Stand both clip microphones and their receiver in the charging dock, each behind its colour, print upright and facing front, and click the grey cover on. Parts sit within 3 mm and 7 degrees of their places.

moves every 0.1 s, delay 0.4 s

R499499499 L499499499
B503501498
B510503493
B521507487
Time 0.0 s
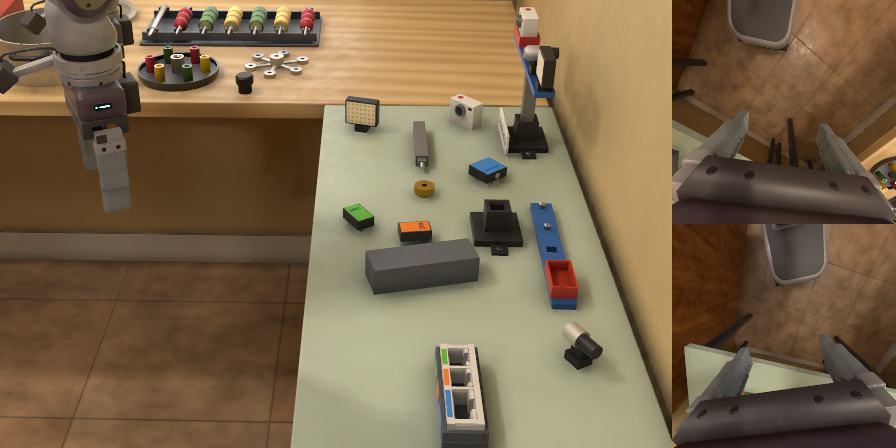C532 R437632486500600501458500591094e410513467 L418647569500600500460500591094e391527556

L502501502 B531510481
B540512475
R503501503 B548514470
B555516466
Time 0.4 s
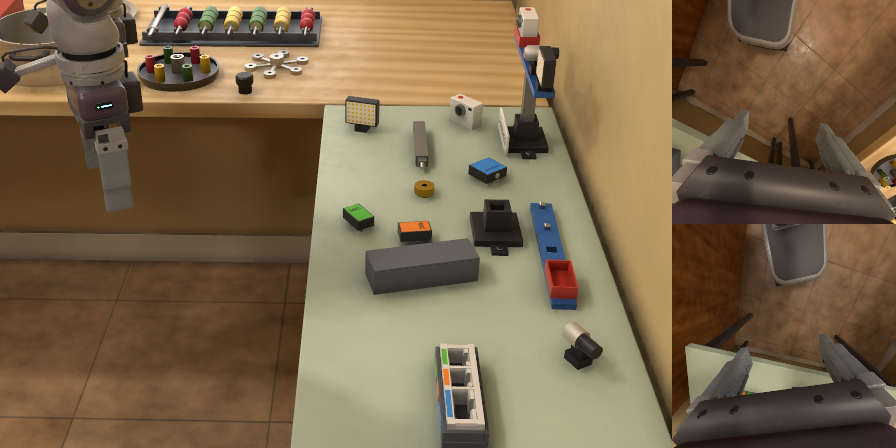C532 R439632486500600501460499592094e414513469 L422646570500600500461500592094e396527558

B560518463
B562518461
B563518460
B563518460
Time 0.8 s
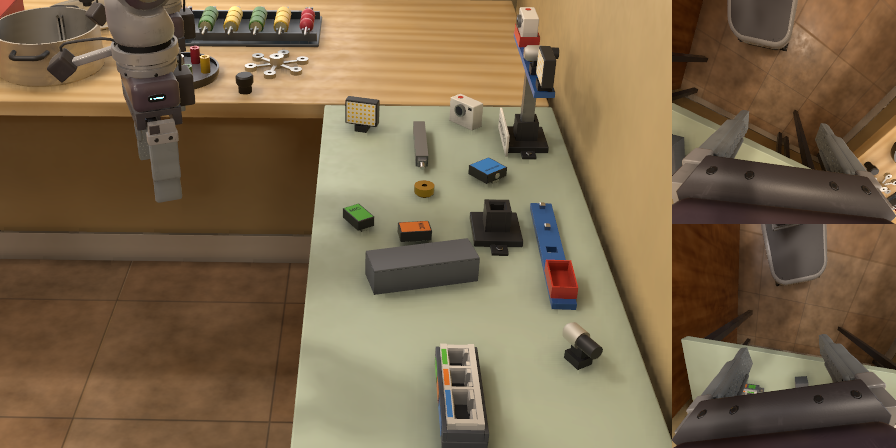C532 R456632493500600501469500595094e428513477 L447647577500600500470500595094e418527568

B561518462
B557517465
B551515468
B544513472
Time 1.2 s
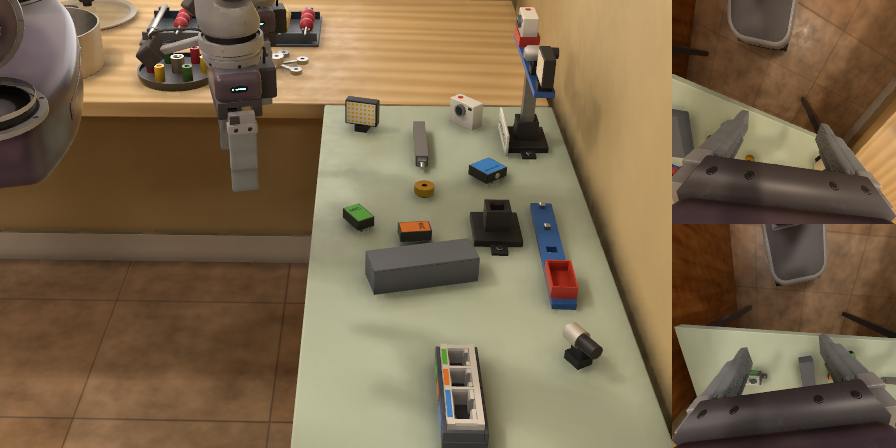C532 R479632498500600500480500598094e449513485 L480647583500600500481500598094e450527577

B534511478
B525508484
B515505491
hold
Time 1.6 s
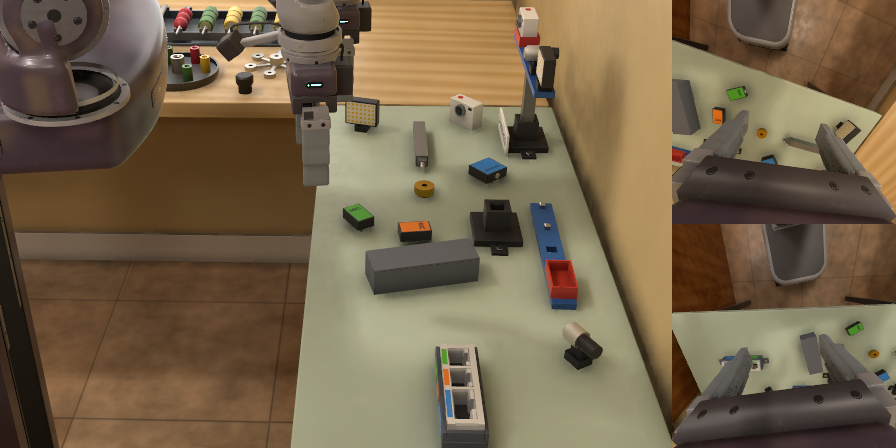C532 R498632500500600500490500599094e466513490 L507647585499600500491500600094e476527581

hold
R503499498500495501500 L501503489500499500500 B500500500
R511499498499488502478 L506508477500497500478
R524500498499480505500 L513516463
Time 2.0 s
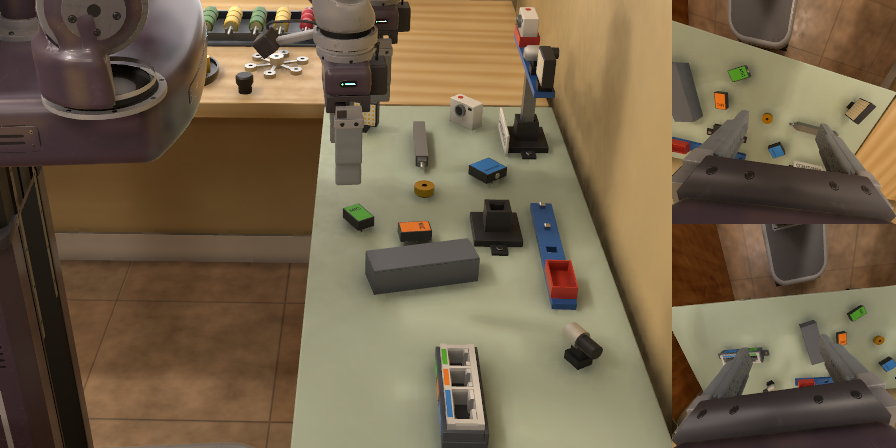C532 R504632500500600500493500600094e472513492 L516647585499600500494500600094e485526582

R532499497500474506469 L517522452500499500472
R537498495501470507500 L517526446500499499500
R538497495502469507497 L515528446499499499500
R532497496502472506500 L512532450499499499497
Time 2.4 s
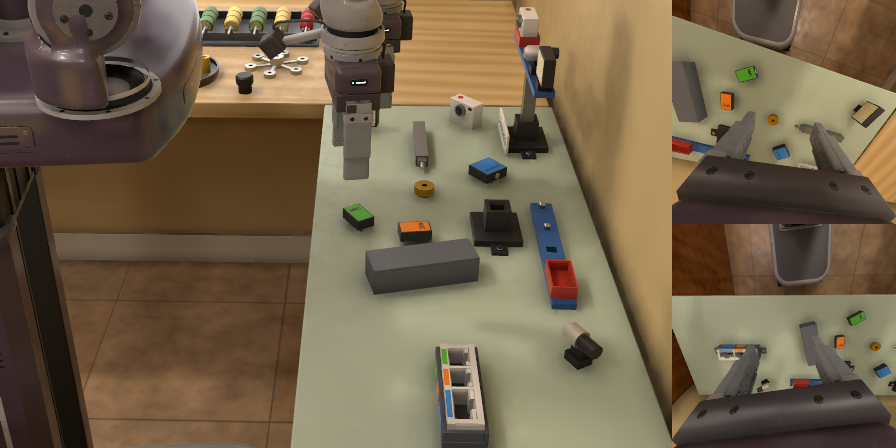C532 R509632500496600499476500597072e477515492 L518650576499600500491500600072e489530576

R524498498502476505500 L511534457499498499500
R516499499502483503500 L507529472499499499500
R508499499501490502500 L503520486499501499500
R503498500 L500511495
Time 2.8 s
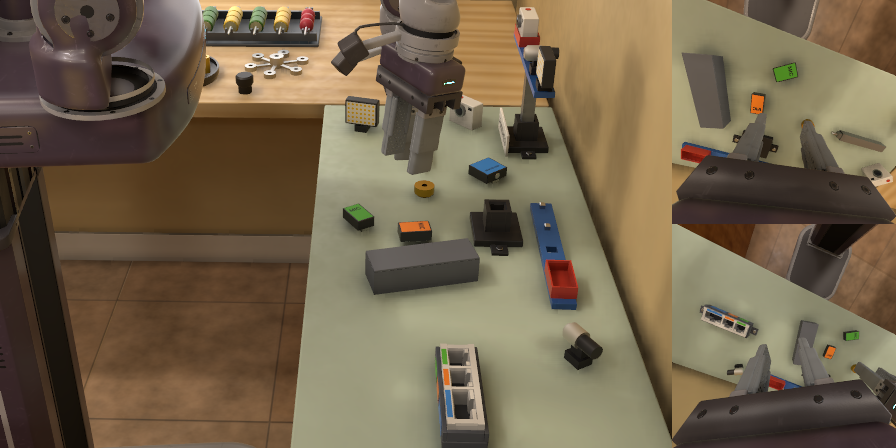C532 R525631498486599498437493577040e489521492 L525663553499600501490499599046e496543561

R500499501500498500500 L499505499
R499499501
hold
hold
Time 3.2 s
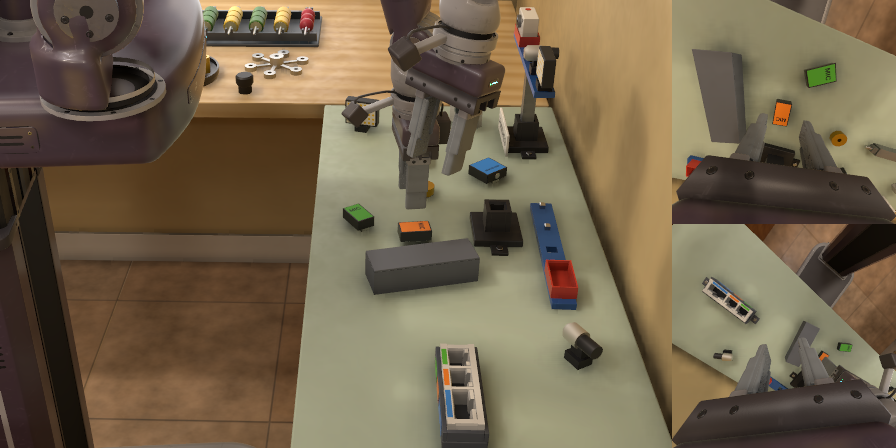C532 R530631497483598497425488565040e493524491 L527673545500600501490499599046e498553555

hold
hold
R498498501 L498498501
hold
hold
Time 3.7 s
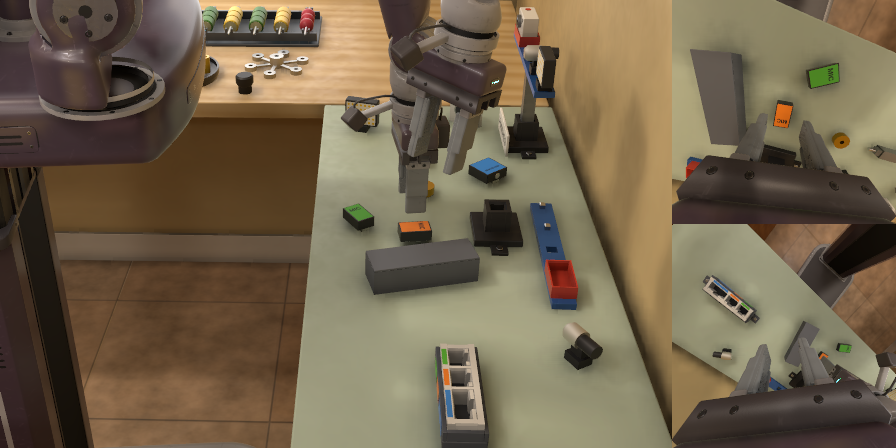C532 R530631498483598497424488564040e493524492 L527674545500600500490500599046e499553555

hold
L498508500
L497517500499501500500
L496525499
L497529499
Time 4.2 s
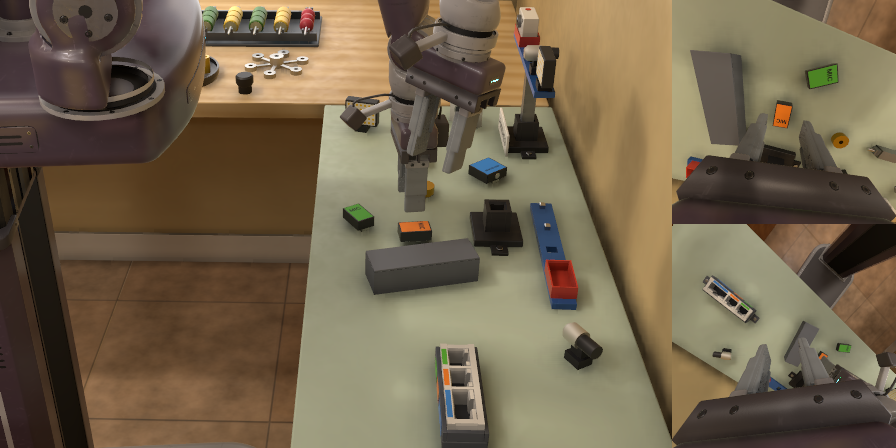C532 R530630498483598497424488564040e492524492 L527673545500600500490500599046e499553555

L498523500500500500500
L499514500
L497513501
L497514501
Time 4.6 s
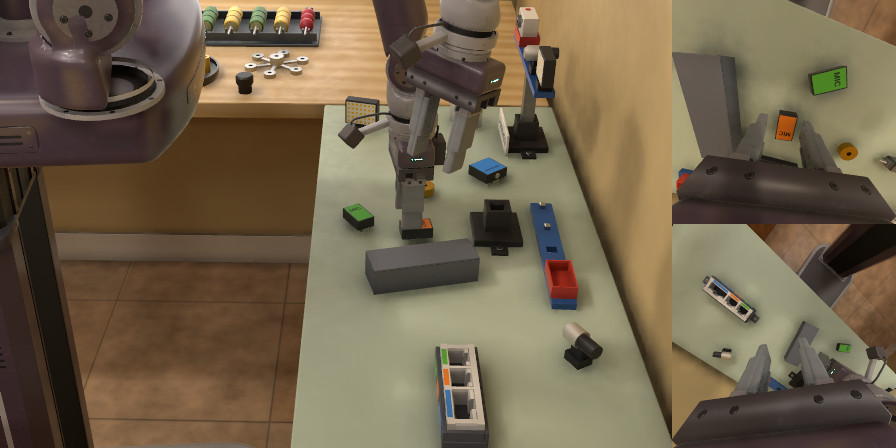C532 R530630498483598497424489564040e492524492 L526684545500600500491500600046e501562554

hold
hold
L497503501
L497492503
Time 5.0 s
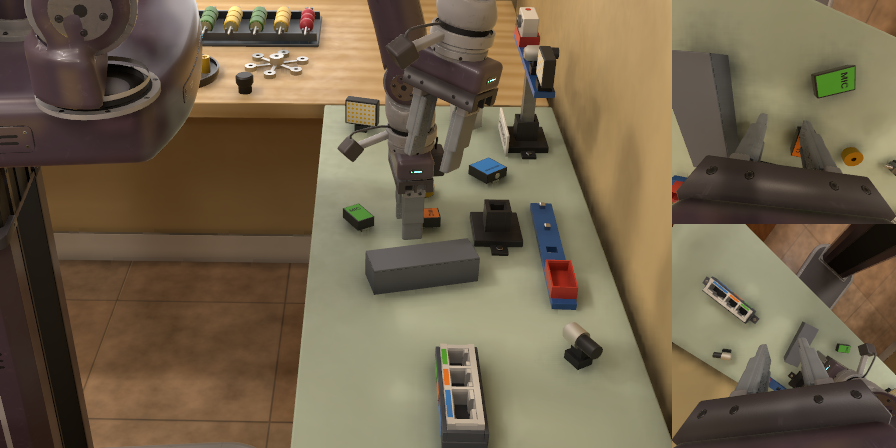C532 R529630498483598497424489564040e493524492 L527684545501600502490498600046e501563553

L502486513496502502500
L507486522496503501500
L505503522498503501500
L503521515499502501500
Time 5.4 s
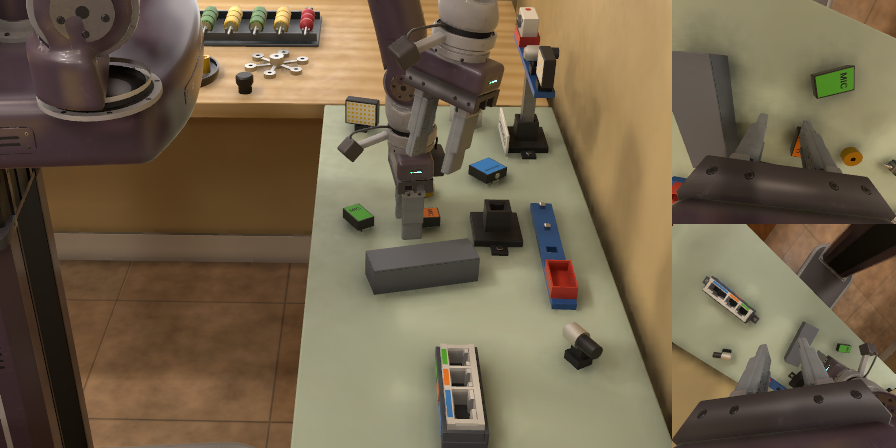C532 R530631498482598497424488564040e493524492 L526684545500600501491499600046e501562554

L502526507
L500522502
L499512500
L499501500500500500500
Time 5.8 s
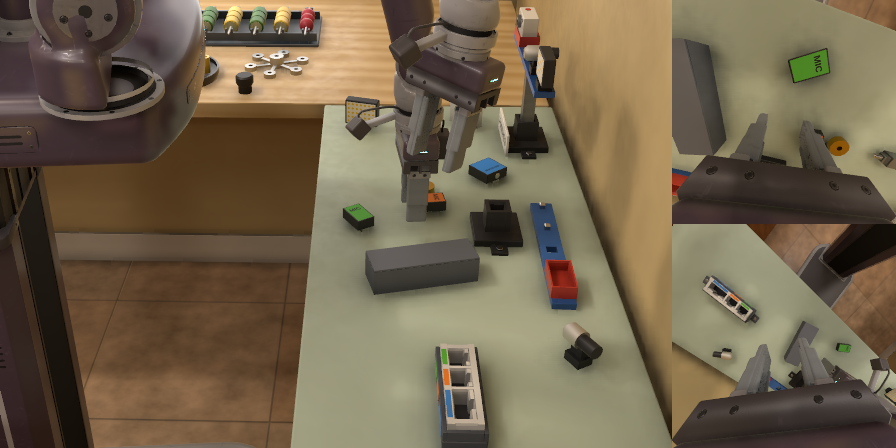C532 R529630498483598497424489564040e492524492 L529685553498600497494502600046e503564562

hold
hold
L499499500
hold
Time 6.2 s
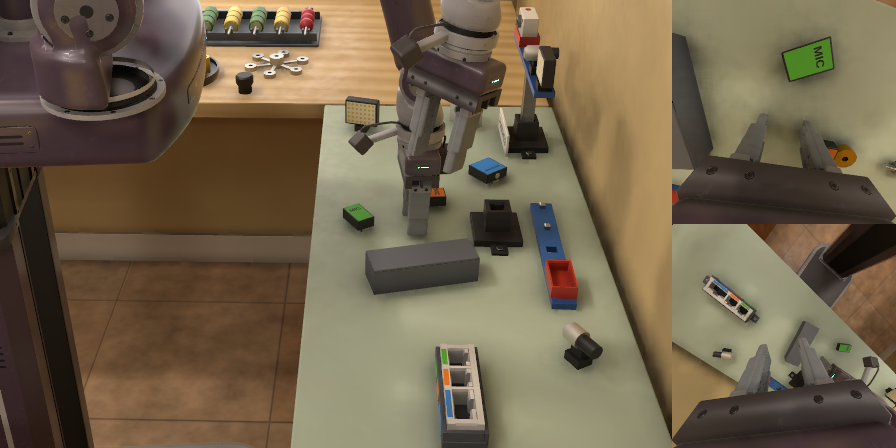C532 R530630498483598497424488564040e492524492 L529689554498600498494502600046e504568562

L499497500
L499488500
L500478502
L508472510
L516472519501499499496
L523480527501498499500
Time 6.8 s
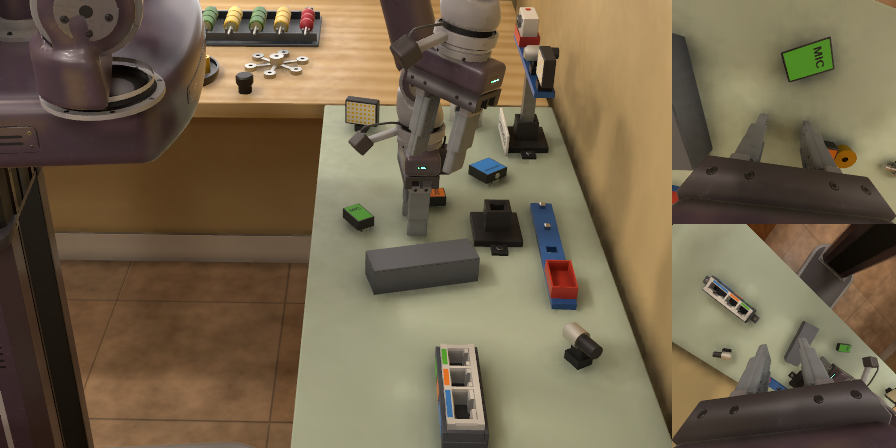C532 R530630498483598497424488564040e492524492 L529688554498600498494502600046e504566562

L528489530501498499500
L523497526501499499500
L516500519
L507502510501500499500
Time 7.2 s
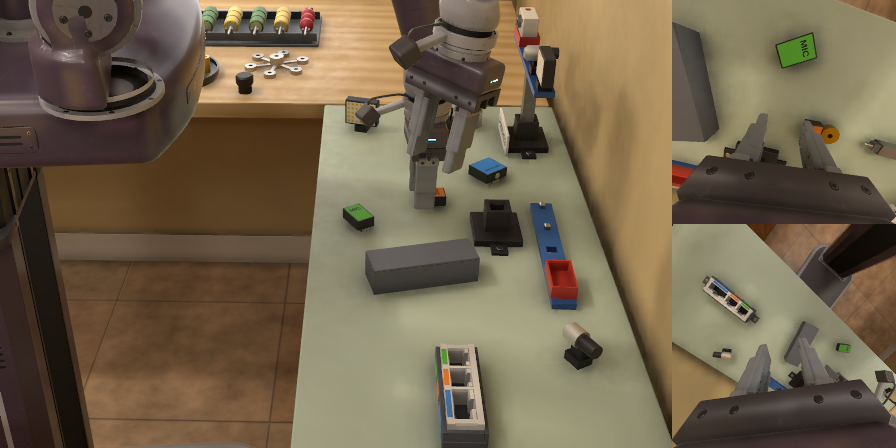C532 R530630498483598497424488564040e492524492 L534677559499600498493502600042e504558568

L502501503
hold
hold
L499500500
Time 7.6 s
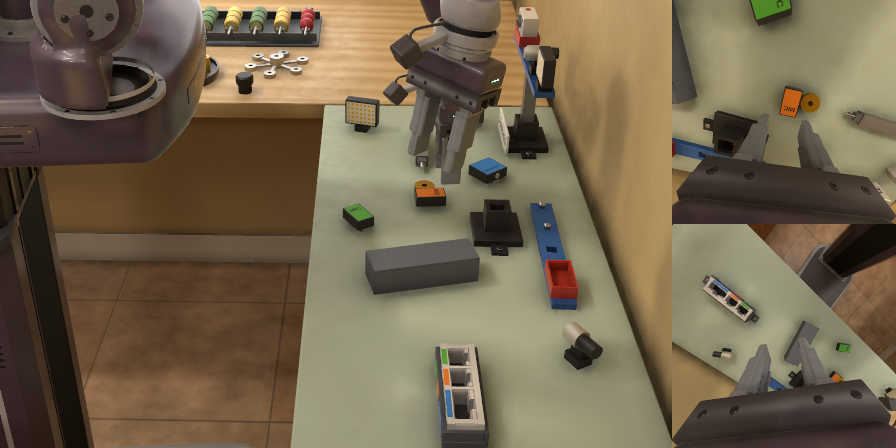C532 R530630498483598497424488564040e492524492 L544676570500600499492501600042e506560573

hold
hold
hold
L498511499501502500500
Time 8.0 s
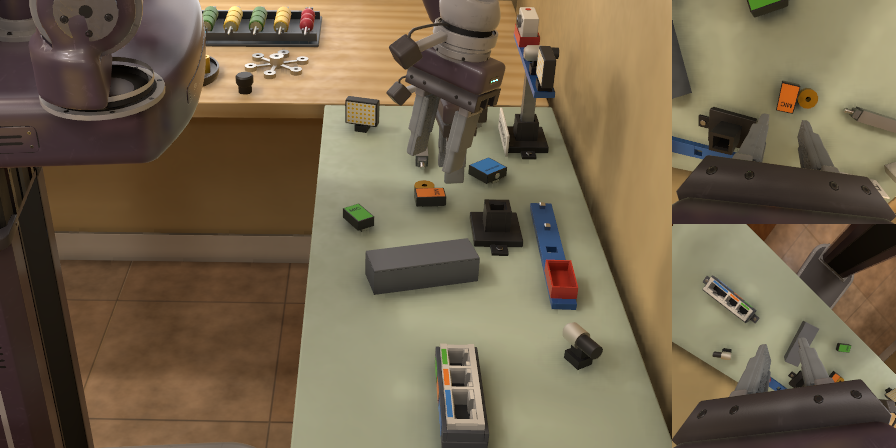C532 R530630498483598497424488564040e492524492 L544676570500600499492501600042e506561573

L498522499501503500500
L499525499500502500500
L499521500
L499513500
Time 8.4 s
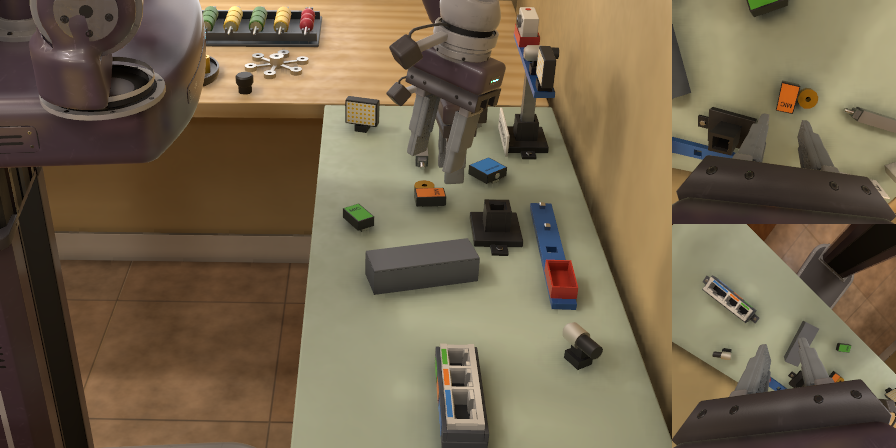C532 R530630498483598497424489564040e492524492 L544678570500600500493500600042e506562573

L499505500
L499501500
hold
hold
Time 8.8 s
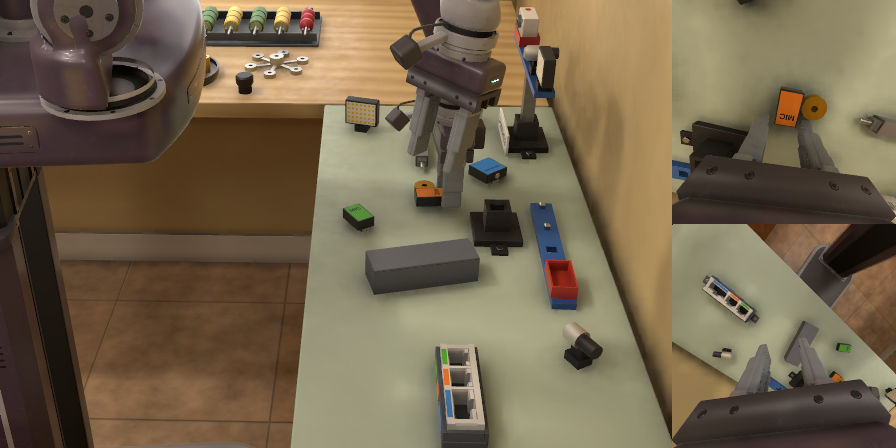C532 R530630498483598497424488564040e492524492 L544688569500600500495500600042e507571573

L500499500500500500460
L499499500500500500460
L499499500500500500462
hold
L499498499
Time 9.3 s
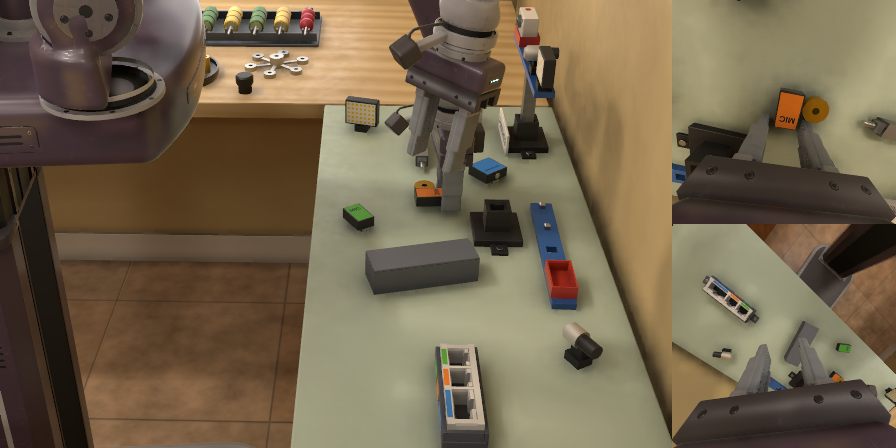C532 R530630498483598497424488564040e492524492 L544688569500600500495500600042e507571573

L498497494
L496496488
L494498486
L494500488
L496501493
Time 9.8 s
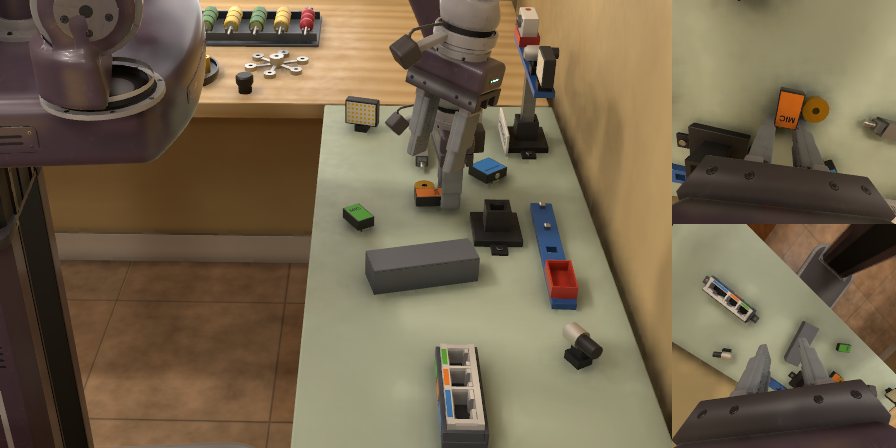C532 R530630498483598497424488564040e492524492 L544688569500600500495500600027e507571572

L497501497
hold
hold
hold
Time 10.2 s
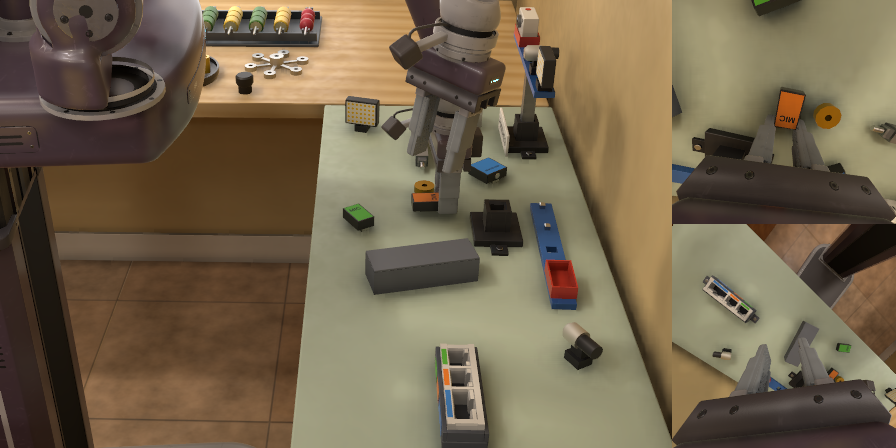C532 R530630498483598497424488564040e492524492 L542688564500600500495500600027e507570568

L499499500500500500519
hold
hold
hold
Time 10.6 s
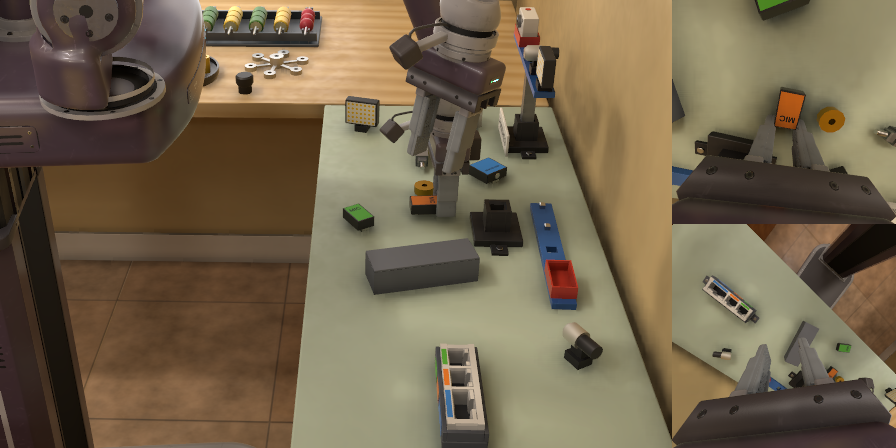C532 R530630498483598497424488564040e492524492 L541688563500600500495500600027e507570568

L494499500
L484499499
L479498499
L478499499
L483499499
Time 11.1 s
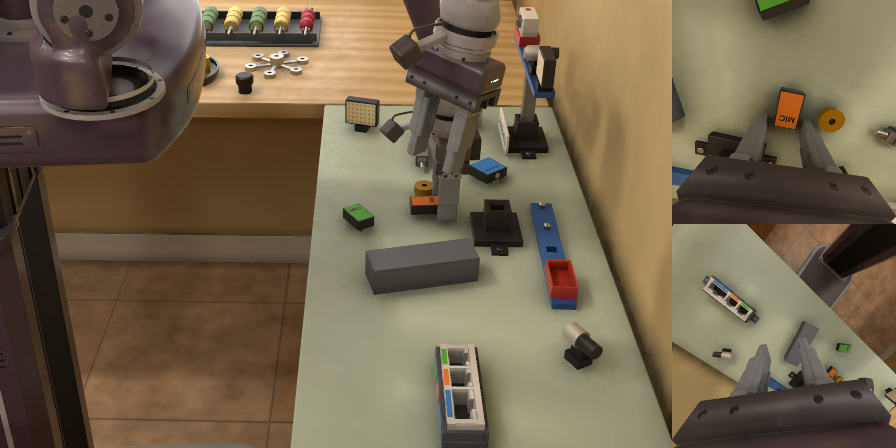C532 R530630498483598497424488564040e492524492 L541688563500600500495500600046e507570568

L490499500
L495499500
hold
hold
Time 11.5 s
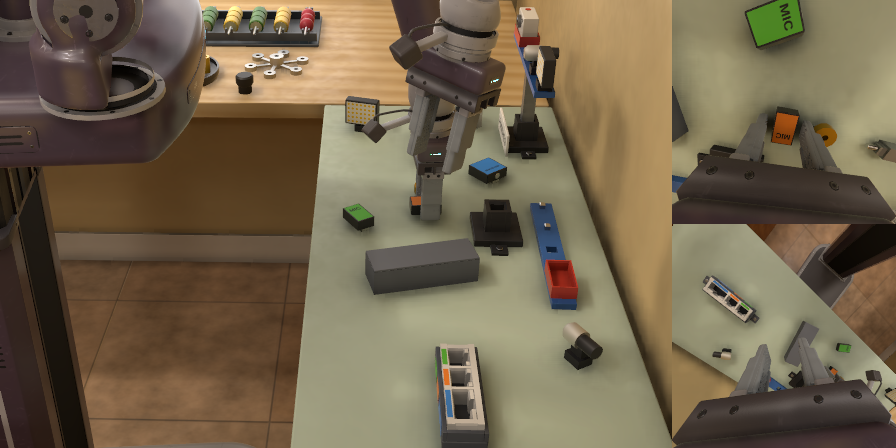C532 R530630498483598497424488564040e492524492 L533688563500600500495500600046e505567567

hold
L499499501500501500460
L499499501500501500460
L499499500500500500462
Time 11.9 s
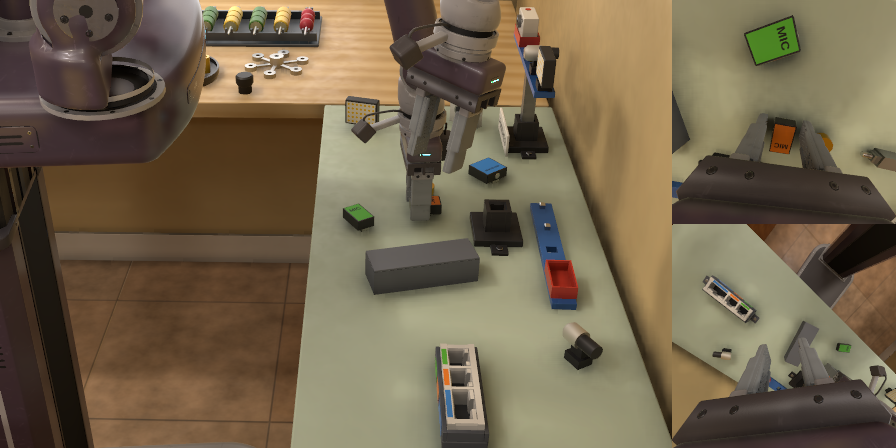C532 R530630498483598497424488564040e492524492 L531688563500600500495500600046e505566567

hold
L499494500
L499485500
L499472496500501499500
L499458487500503499500
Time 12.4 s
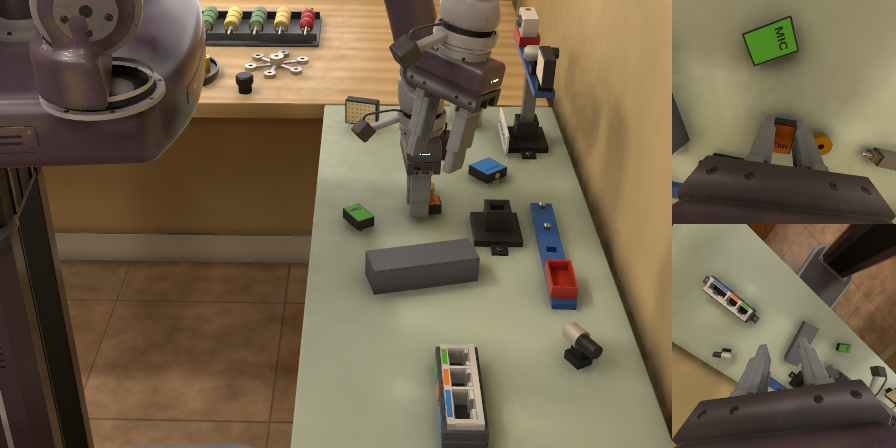C532 R530630498483598497424488564040e492524492 L531688563500600500496500600027e505566567

L498455477499507495500
L498460467497510486500
L500468461495512479500
L501474459493512476500
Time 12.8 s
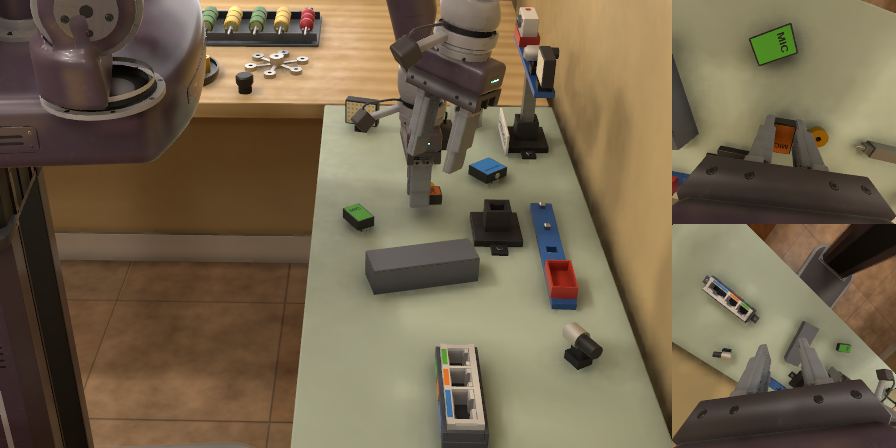C532 R530630498483598497424488564040e492524492 L531679562501600500497500600027e502556566

L500479458492512475500
L499481455491512475500
L499482455490512475500
L499483455488512475500
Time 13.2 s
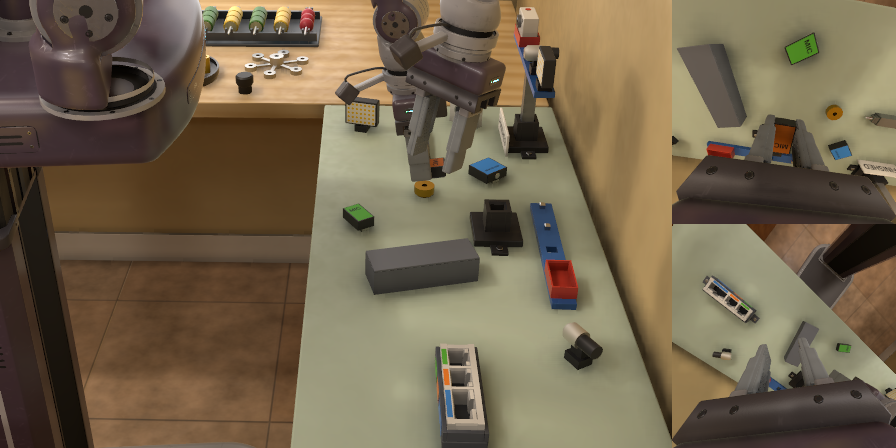C532 R529630498483598497424488564040e492524492 L531663547523597493512504599027e492542559

L498483455487512475500
L498484456487511475500
L498486458486510475500
L497486461484510475500
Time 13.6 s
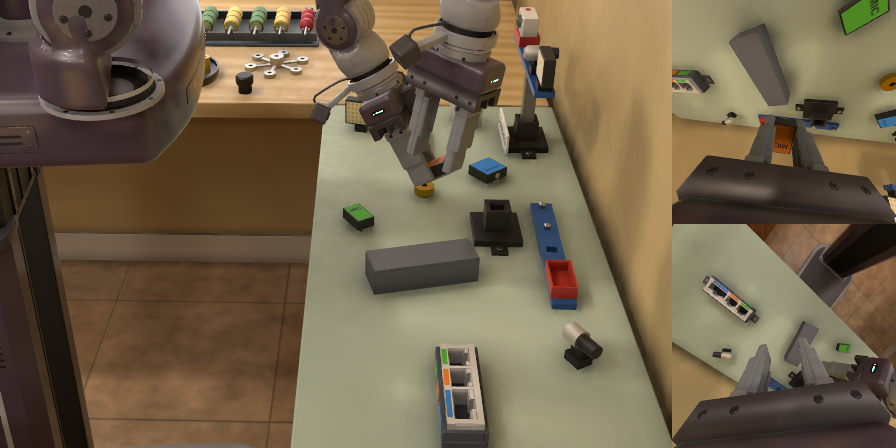C532 R530630498483598497424488564040e492524492 L531656528554580474532509594027e484543550

L496487465484509476500
L496489471485507478500
L496491479487505482500
L497494487491503488500
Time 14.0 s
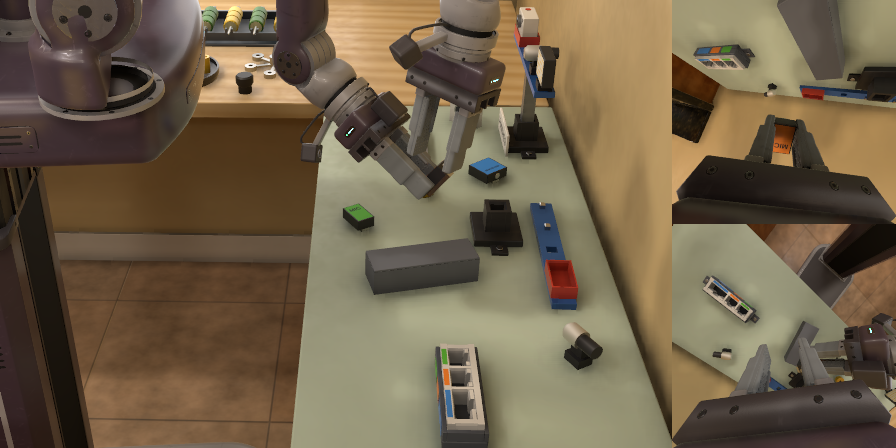C532 R530630498483598497424488564040e492524492 L531649509572550451550512586027e481554543

L498496493495502494500
L498498497498501497500
hold
hold
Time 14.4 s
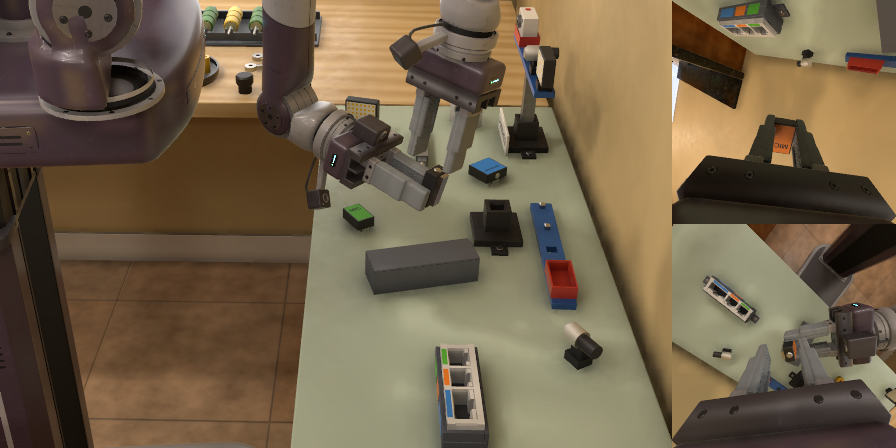C532 R530630498483598497424488564040e492524492 L529645498576517438561513578027e480568538

hold
R501508504500499501494
R502516507
R500518506
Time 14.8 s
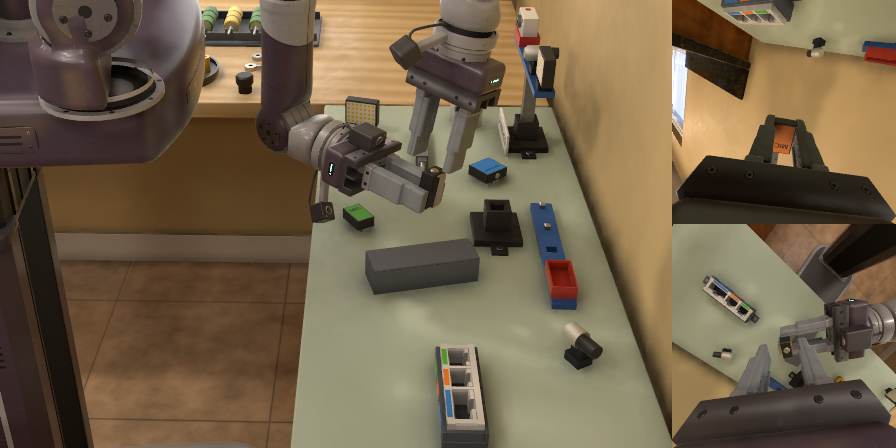C532 R530630498483598497424488564040e492524492 L529644496576512436562513577027e480570538

R498515503
R498509501
R498504501
hold
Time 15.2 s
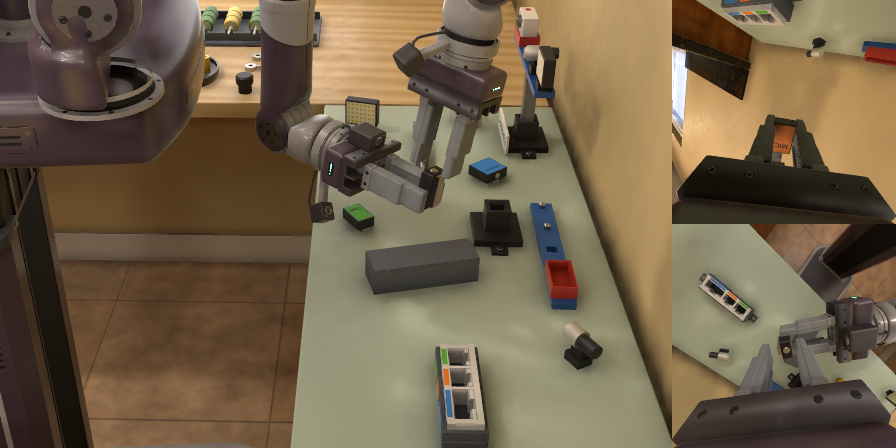C532 R530635499481598497424488563034e496528493 L529645497576512436562513577027e480570538

hold
R499499501500499500466
hold
R499499500500500500500
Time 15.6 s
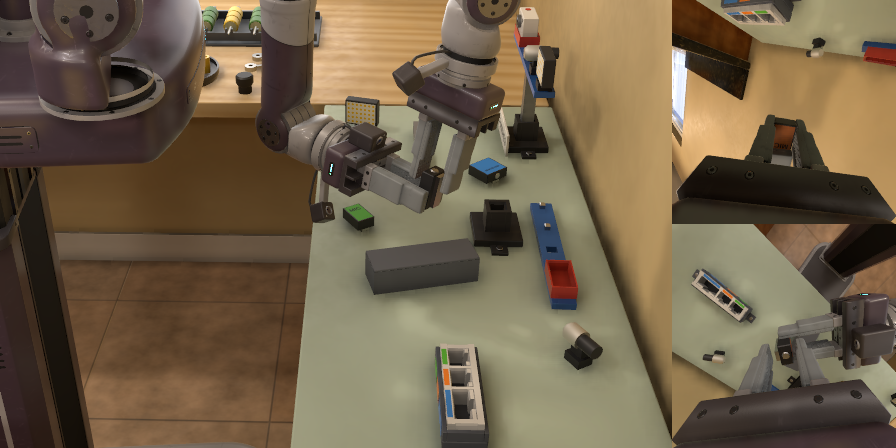C532 R530639500482598497424488563034e497530493 L529645496576512436562513577027e480569538

hold
hold
hold
L499499500500500500521
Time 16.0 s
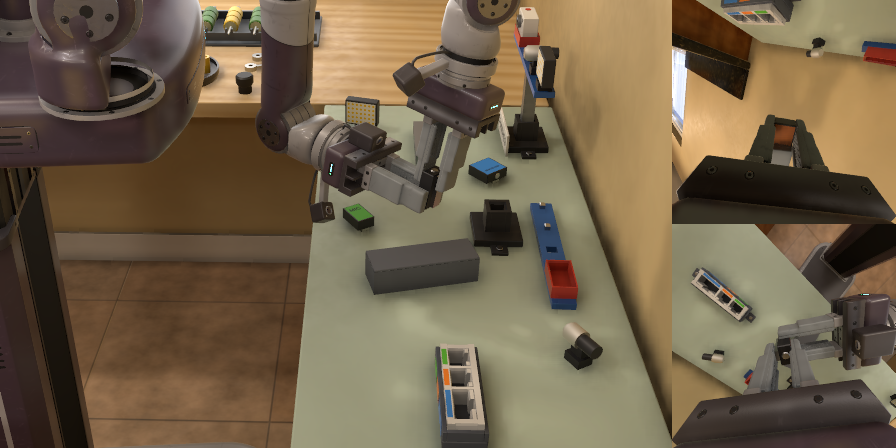C532 R530639500482598497423488563020e497530493 L529645497576512436562513577027e480570538

hold
hold
hold
R500499499 L495499505
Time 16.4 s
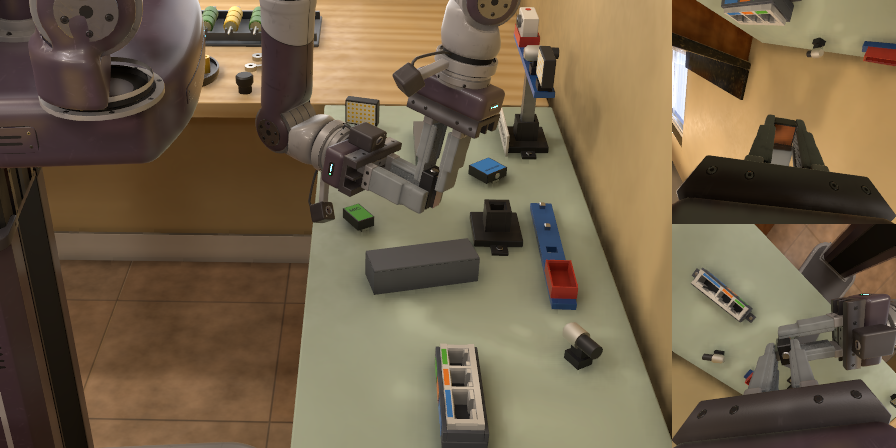C532 R530639500481598497423487563020e497530493 L529645496576512436563513577041e480569538

R503499495500499499500 L487498512
R506500489501496498500 L483498518497498507500
R507503483503491498500 L485502522493495520500
R506507477504486497500 L489506524489491530500
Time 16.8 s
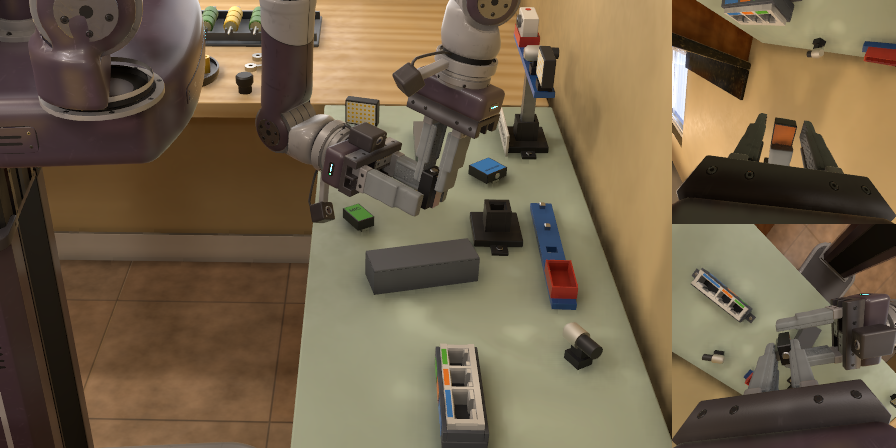C532 R530639499481598497423487563020e497530493 L528645497576512436563513577048e480569538

R506510472504484496500 L492507522488488534500
R505513468503483495500 L494508522488485535500
R504516467502484495500 L494508522488482534500
R502518468502484495500 L494509523489479533500
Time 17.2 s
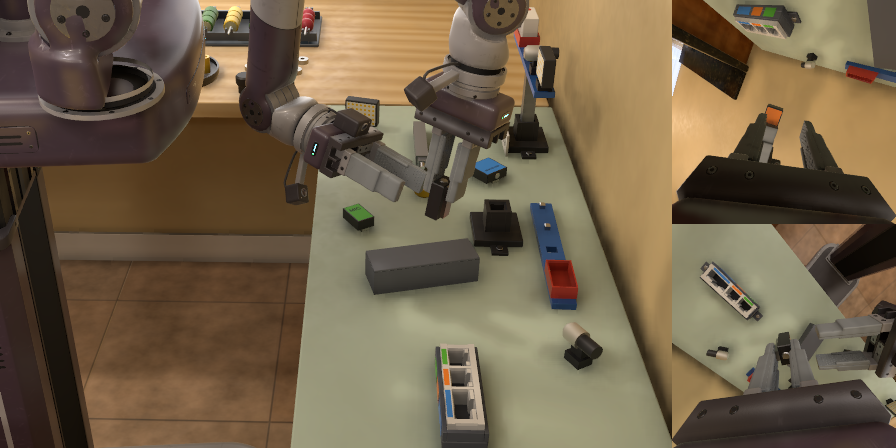C532 R533641492485599499416487552020e498531488 L522646506575527440550535579048e479562541

R502519468502484495500 L493509525490477532500
R502520469501484495500 L493509525490476531500
R501522470500484495500 L493509526491474530500
R501523474499486495500 L494510526492472528500
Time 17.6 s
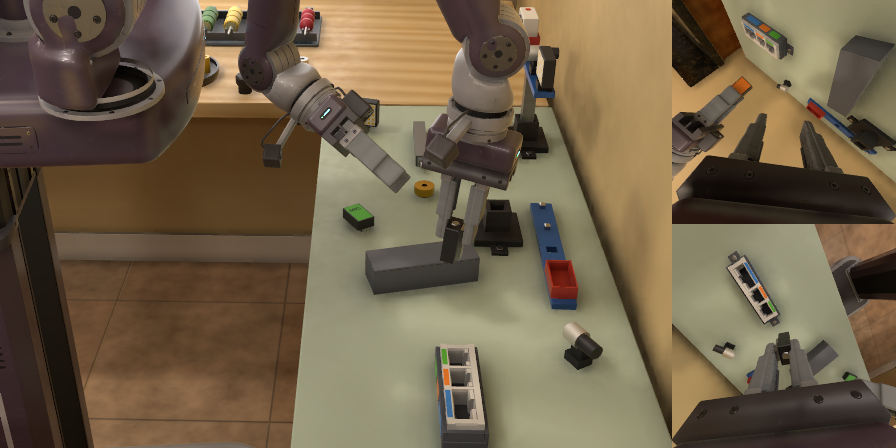C532 R536648478492600501405492529020e500534479 L520650516569554452504564577048e479549545

R500522480499491496500 L493510526493470527500
R499519486499496498500 L493510525495468526500
R499515492 L493510525496468525500
R499510497 L492511524497467523500
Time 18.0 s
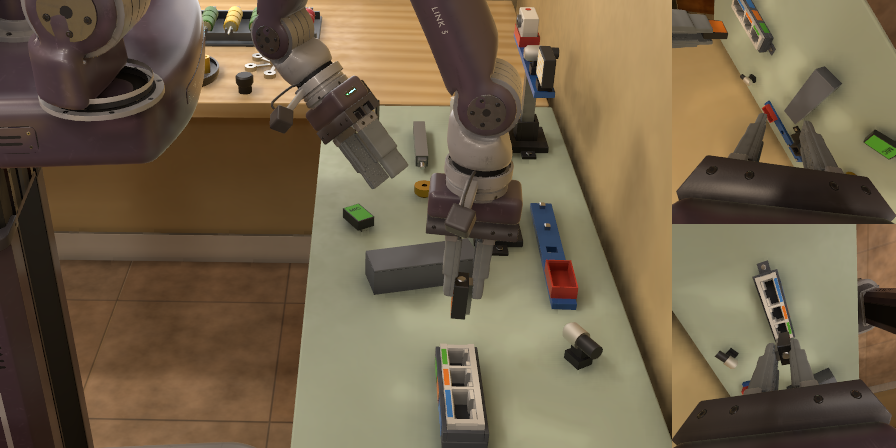C532 R537658464498600501400498507020e502541471 L518654527555577467448562558048e480541550

R499506499 L492511524498466522500
R499503500 L492511522500467521500
L493510520502468519500
L494510517502472516500
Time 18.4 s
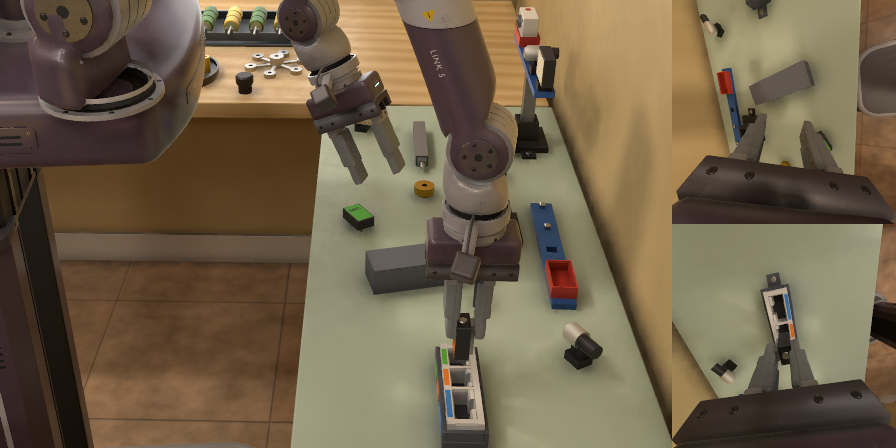C532 R537665460500600500400500503020e504547468 L515659537535592483409537519048e483537553

L495509513502480511500
L496509512502486506500
L496510511502489505500
L497509510502490504500
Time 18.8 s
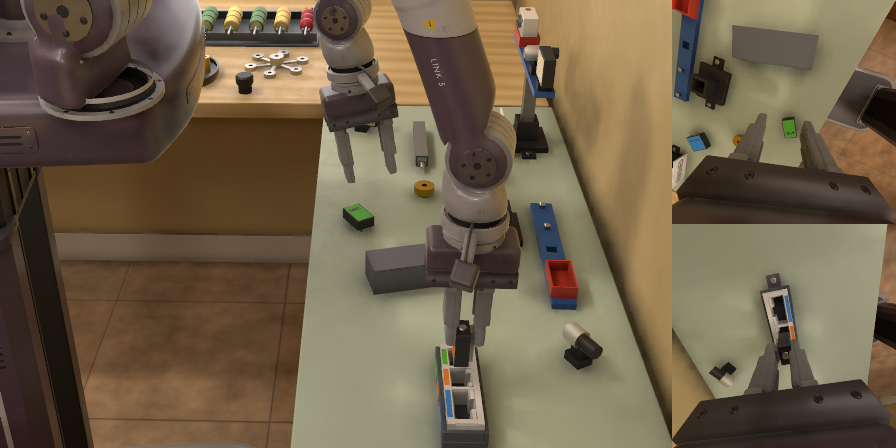C532 R537666460500600500400500503020e505548467 L512663545511599496404510474048e490539555

L496509510502490504500
R499499501 L497512509501493503500
L498514507501496501500
L498511504
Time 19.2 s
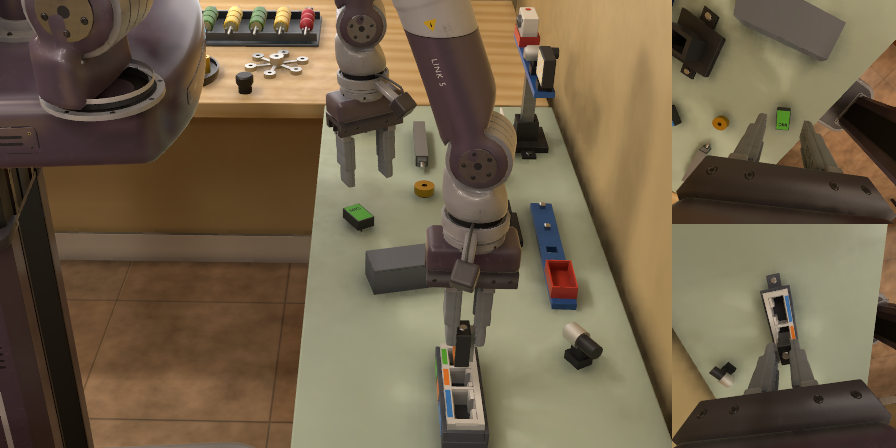C532 R537666460500600500400500503020e505548467 L511668550503600499410502456048e499541554

L498505501
hold
hold
hold
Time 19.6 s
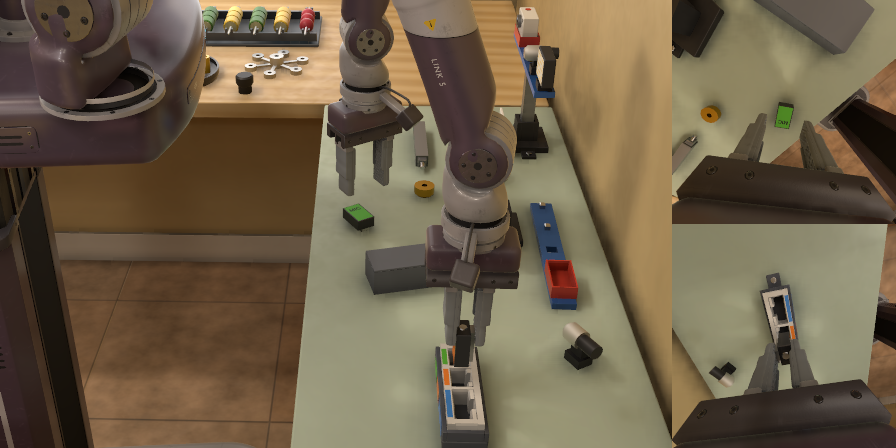C532 R537666460500600500400500503020e505548467 L510673553500600501414500449048e503547555

R500506502499500500500 L499508500
R500513503498500500500 L498517499
R499516502 L498526500
R499515501 L498529500499501500500
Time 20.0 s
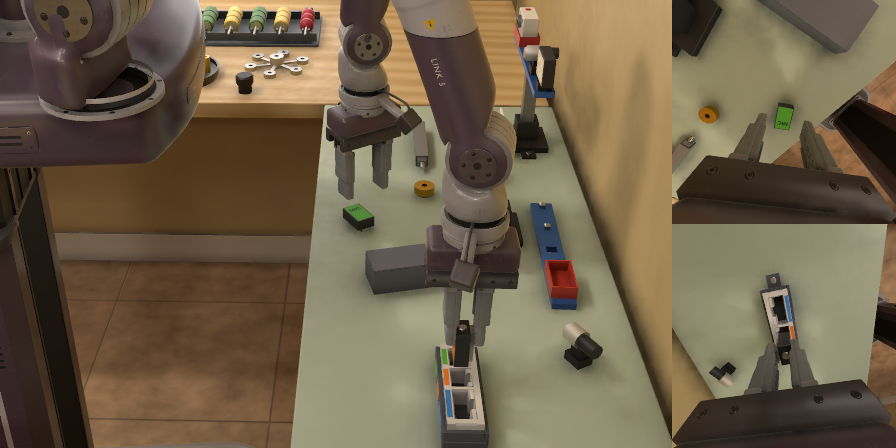C532 R537666460500600500400500503020e505548467 L510674552500600501414500449048e503547555

R499514501 L498523500
R499513501 L499514500
R498512501 L500506501
R498509501 L500502501
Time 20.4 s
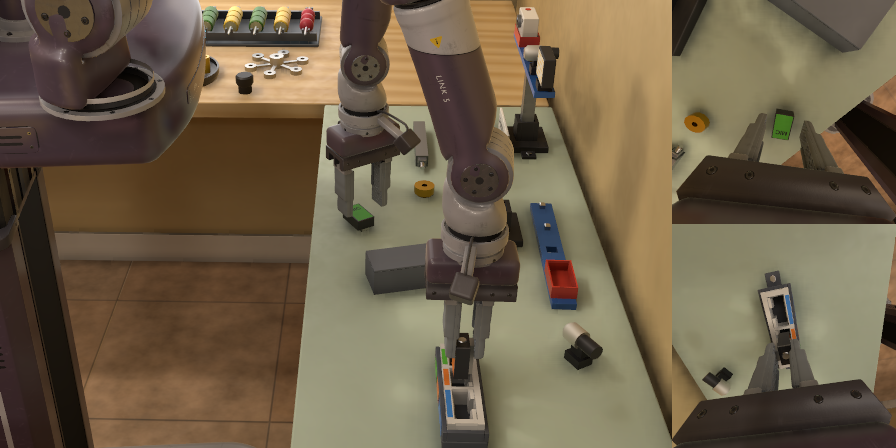C532 R537673460499600498400499503020e507553468 L510684552499600501413500450048e504557554

R499504501
hold
hold
hold
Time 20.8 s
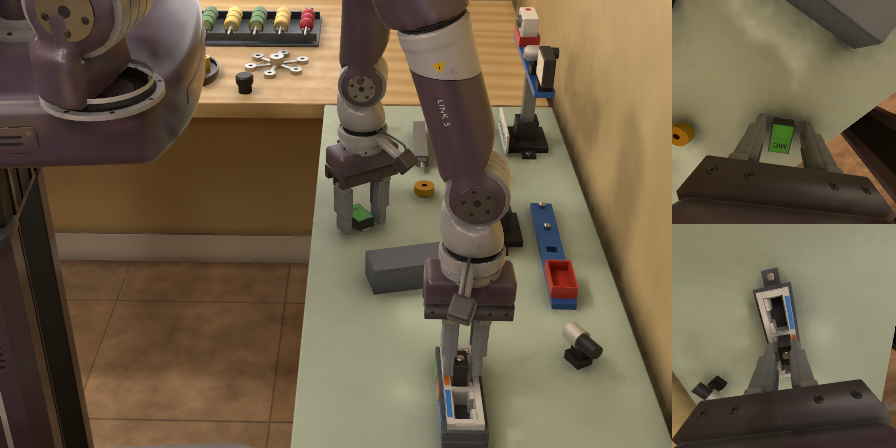C532 R537678460500600498400500503020e508558468 L510688552500600501413500450048e503562555

R499500501500500500516 L499499500500500500460
L499499501500500500460
L499499501500500500469
hold
L499493500
